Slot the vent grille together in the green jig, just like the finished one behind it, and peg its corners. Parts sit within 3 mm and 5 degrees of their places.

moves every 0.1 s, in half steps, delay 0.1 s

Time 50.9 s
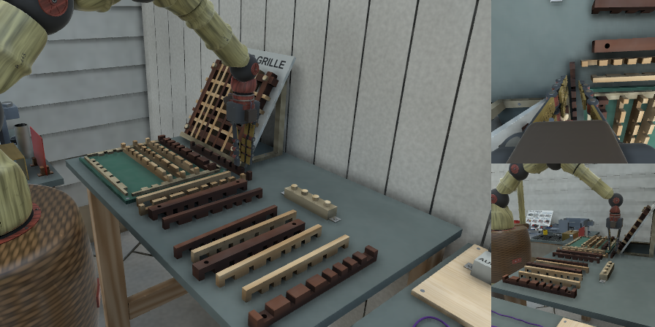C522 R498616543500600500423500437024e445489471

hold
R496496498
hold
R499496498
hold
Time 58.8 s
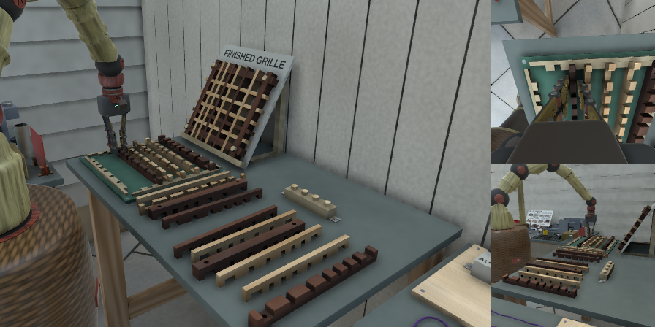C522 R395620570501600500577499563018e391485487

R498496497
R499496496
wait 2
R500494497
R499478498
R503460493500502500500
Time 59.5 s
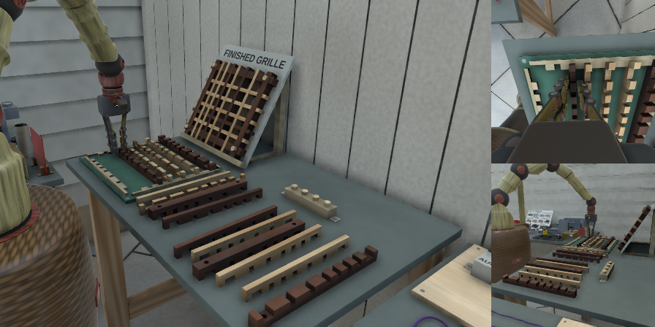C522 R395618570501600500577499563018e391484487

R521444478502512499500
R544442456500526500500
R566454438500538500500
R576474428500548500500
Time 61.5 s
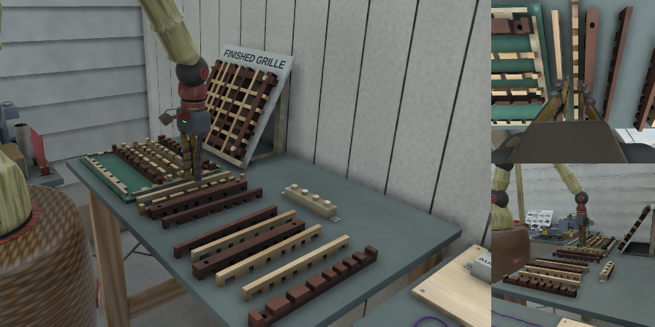C522 R467614504500600500564500423018e428463451

R500512497499500498500
hold
hold
R498496497
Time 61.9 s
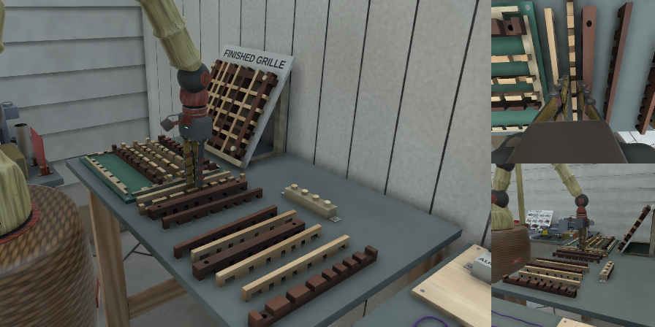C522 R467616504501600500564499423018e429464452

R498496497
hold
R499498498
R499504498
R499508498
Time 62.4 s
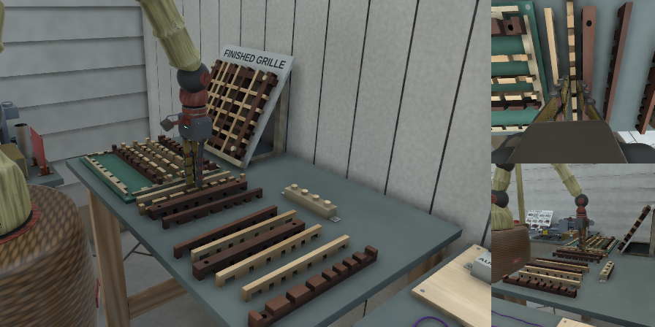C522 R467617504501600500564499423018e429465452

R498508497
R498508497
R498508497
R499508498
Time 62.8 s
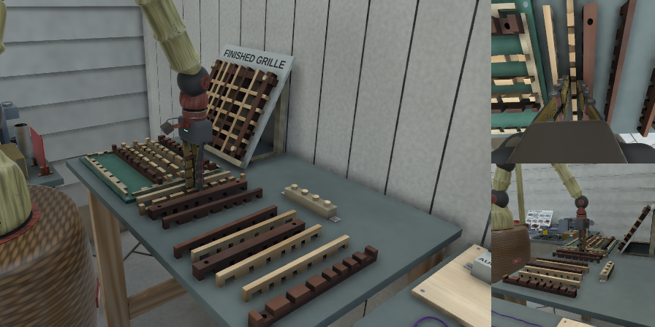C522 R467619504501600499564499423018e430466453

R499508498
R499508498
R500506497
R500506497
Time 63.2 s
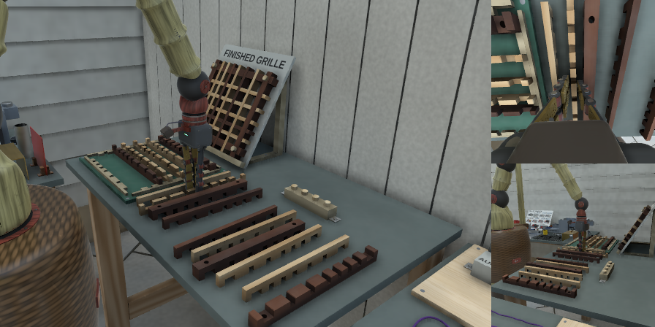C522 R467622504501600500564499423018e431468454

R498508497
R498508497
hold
hold
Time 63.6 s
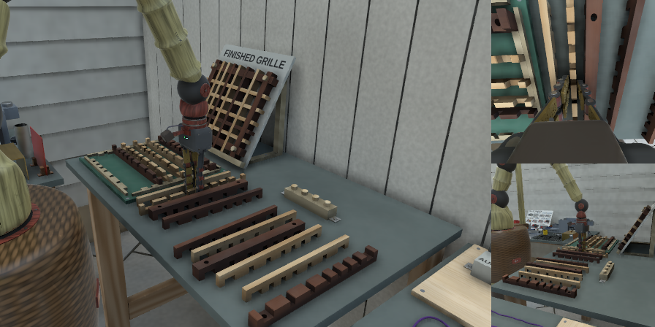C522 R467624504501600500564499423018e431469455

R499496498500500500482
hold
R499496498
hold
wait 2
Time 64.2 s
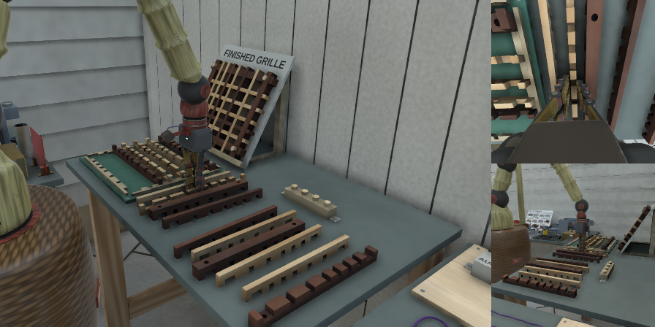C522 R467624504501600499564499423012e431469455

hold
hold
hold
hold
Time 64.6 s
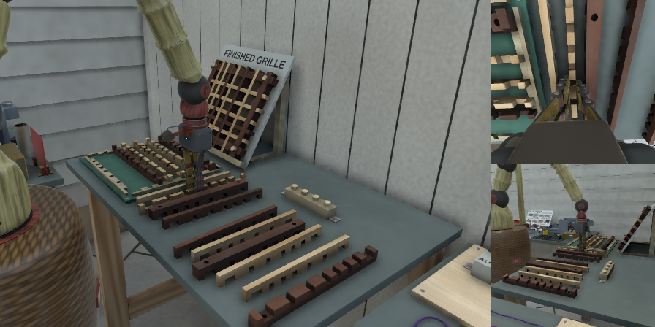C522 R467624504501600499564499423011e431469455

hold
hold
R498478497
R494460499
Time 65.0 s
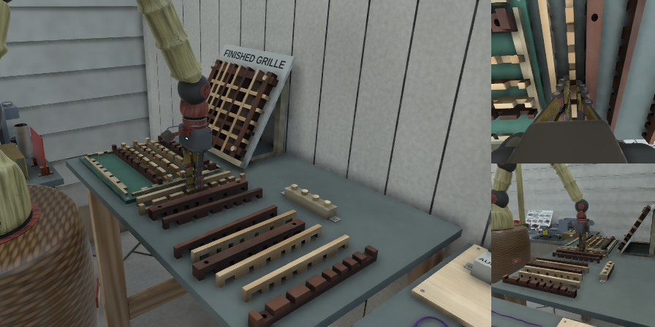C522 R467623504501600499564499423011e431468455

R478440511500498500500
R455432523500490500500
R430444540499464498500
R415466549498438497500
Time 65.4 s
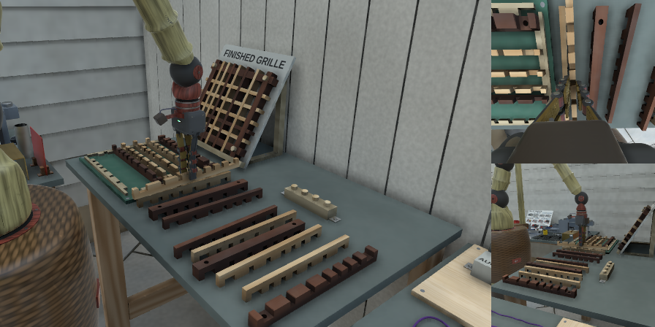C522 R456610511502600499577498436011e422461452

R408484554498422497500
R407492555498418497500
R407496552499418496500
R407496552500418497500
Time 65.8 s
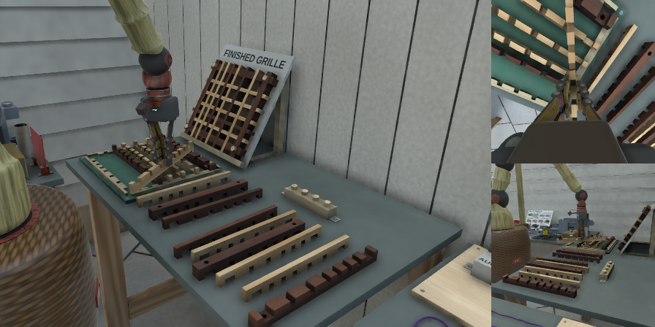C522 R439609521506600499599494484011e411461457

R407496552502418499500
R408498554503418498500
R410504553503420498500
R413510550503428498500
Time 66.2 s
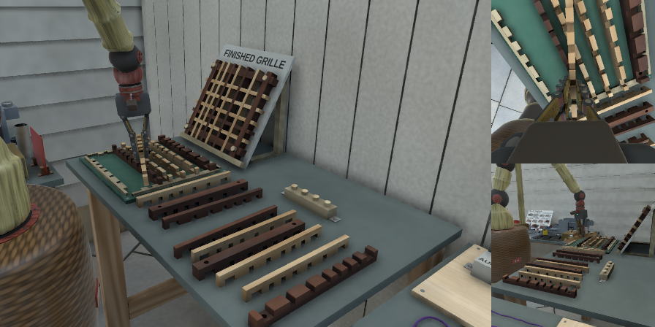C522 R419609533508600504590491544011e401462462

R430520540503452498500
R451528528503476500500
R475530513
R492522503
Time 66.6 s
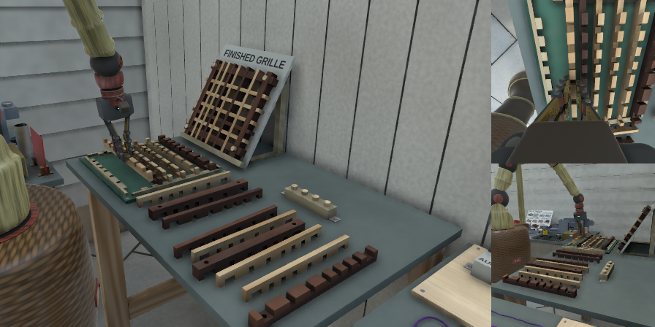C522 R408615540508599507577490564011e396466468

R499510496
hold
hold
R499496498
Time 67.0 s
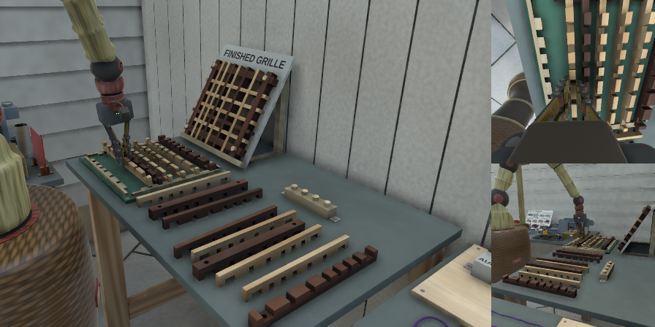C522 R408617540507599507577490563011e396467468

hold
hold
R499500498
R499504498
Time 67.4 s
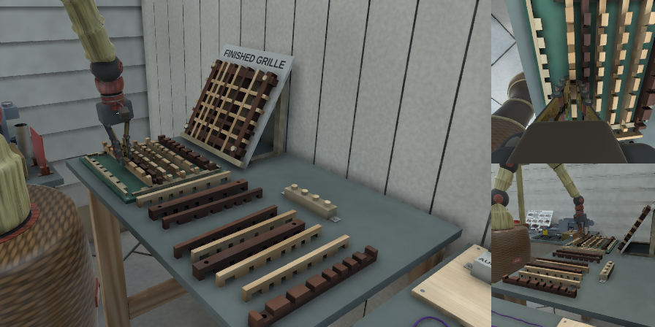C522 R408617540507599507577490563011e396468469

R499506498
R498504497
R496502495
R497502492
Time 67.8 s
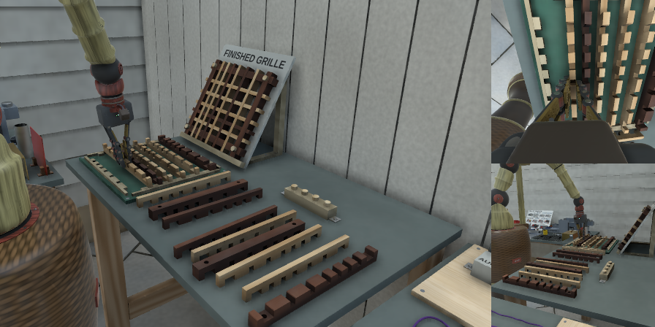C522 R408619540508599507577490563011e396468469

R501504492
R501502492499500498500
R498500494497498500500
R498502497494498502500
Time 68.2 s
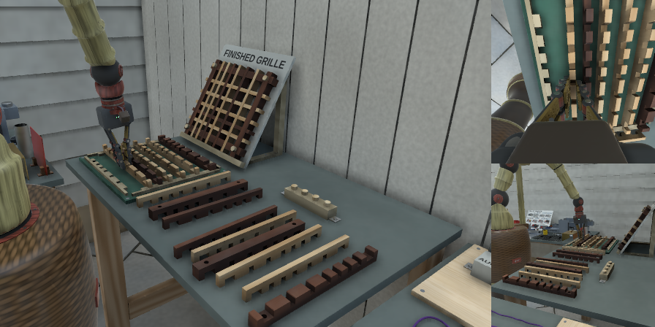C522 R408620540507599507576490564011e396469469

R500504500492500506500
R500504500491500509500
R500502500493500507510
R500498500496500505507
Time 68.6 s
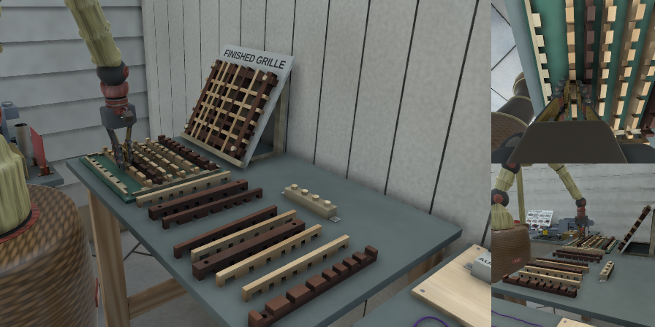C522 R408621540502600500577498564011e398471473

hold
hold
hold
hold
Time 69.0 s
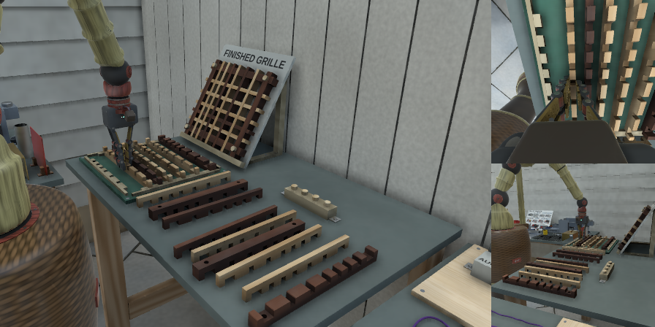C522 R408621540501600500577499564011e398472473

hold
hold
hold
R499496496
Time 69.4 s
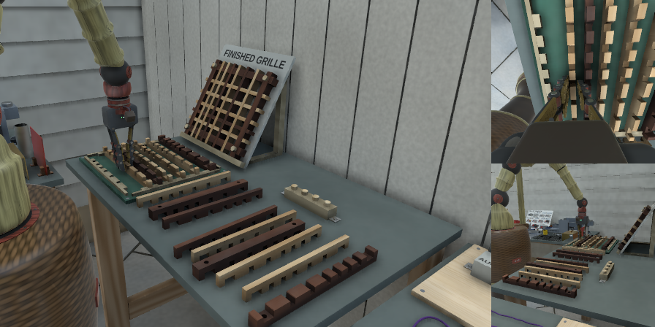C522 R408621540501600500577499564018e398472473

hold
hold
hold
R499478498
R504458495502502499518
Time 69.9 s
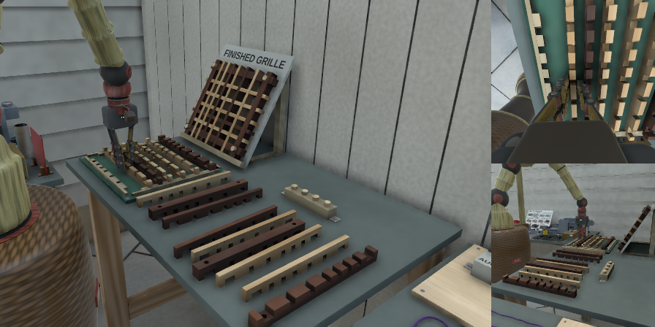C522 R408621540501600500577499564018e398471472

R521440475502506499500
R543438450500512500500
R563452433500518500500
R574474425498522501500
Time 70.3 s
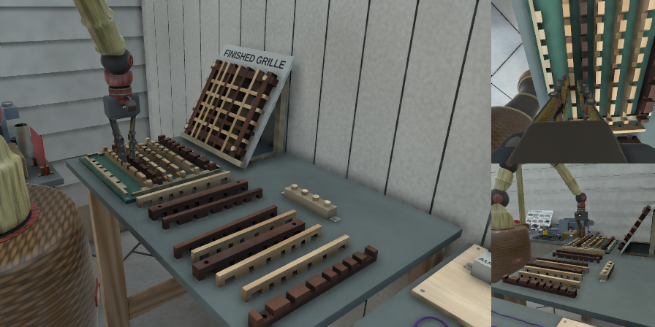C522 R415609534502600501581498559021e402461462

R578490419498526501500
R579494421500528500500
R576496418499530498500
R576496418499530498500
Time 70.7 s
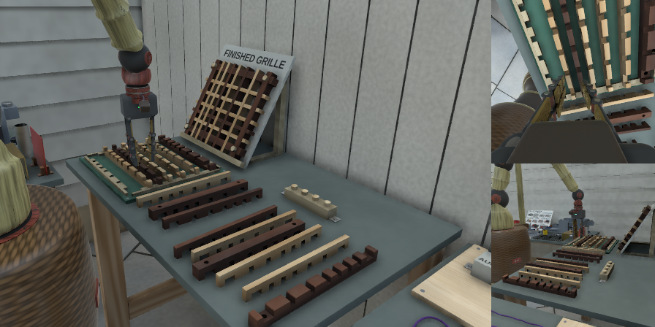C522 R432607517501600501591499542036e410457452

R576496418499530498500
R578498417499528498500
R579498418499528498500
R579498418499530498500
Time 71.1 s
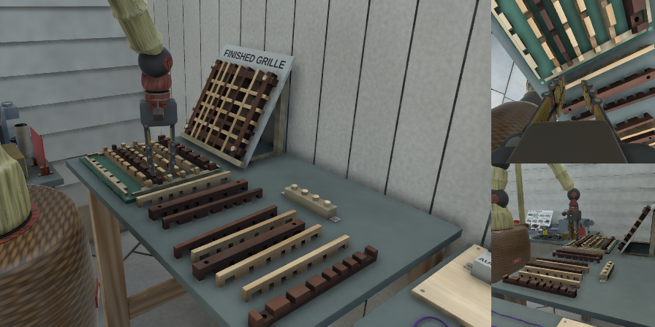C522 R449607499501600501598499522036e417455443

R579496418499530498500
R578498417499530498500
R579498418499528498500
R579498418496528498500
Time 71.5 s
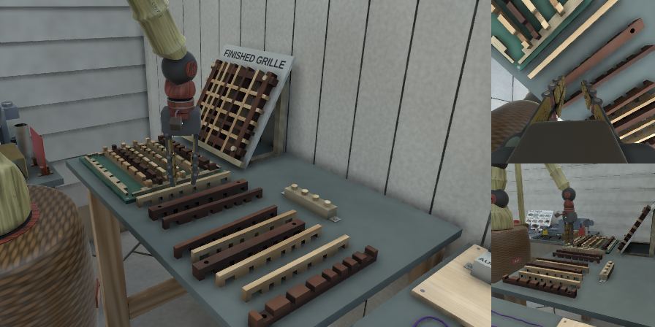C522 R466607482500600501600500500036e425454435

R579496418496530498500
R578498419499530498500
R579498418499530498500
R579498418499528498500
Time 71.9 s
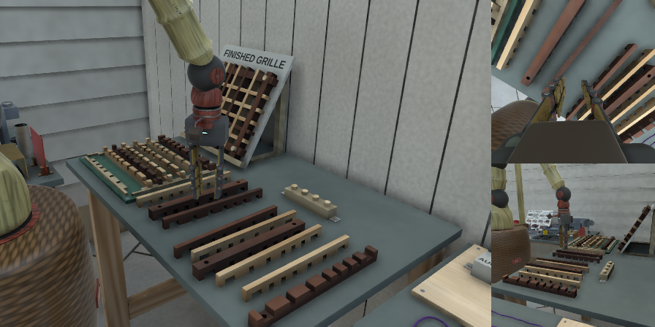C522 R483607465500600500598500478036e433454427

R579496418499528498500
R579496418499530498500
R581496417498530497500
R579498418498530497500
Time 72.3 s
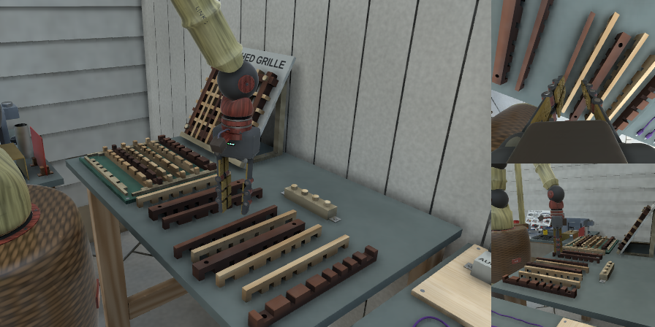C522 R500607448500600500590500457036e442456420

R579498418499528498500
R579500418499528498500
R581500417499530498500
R579500418499530498500
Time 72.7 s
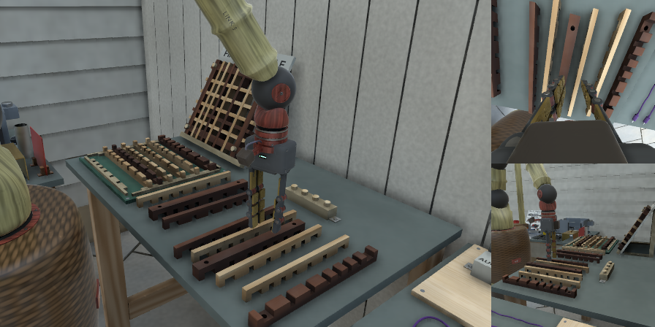C522 R517607431500600500579500439036e451460412

R578504419497526500500
R575510423499522498500
R562522436499518498500
R547530452499512498500
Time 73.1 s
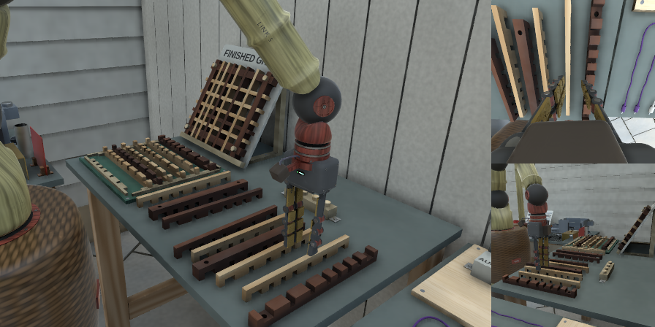C522 R533609414500600500567500425036e461466405

R525530472
R509524489
R500514500
hold
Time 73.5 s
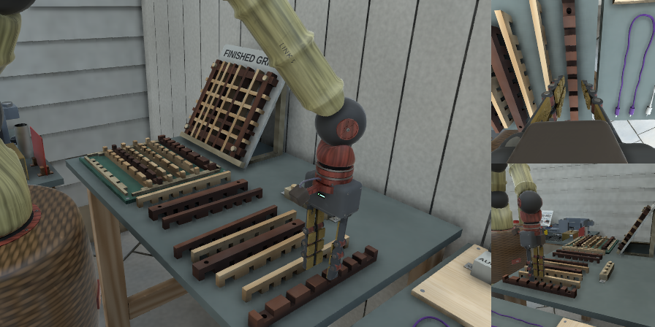C522 R539616409500600500564500423036e466471403

hold
R497496500
hold
hold
hold
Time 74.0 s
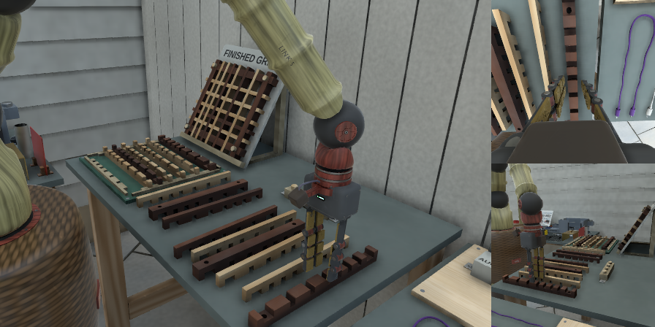C522 R539616409501600499564499423036e466471403

R497498502
hold
hold
hold
R497520500
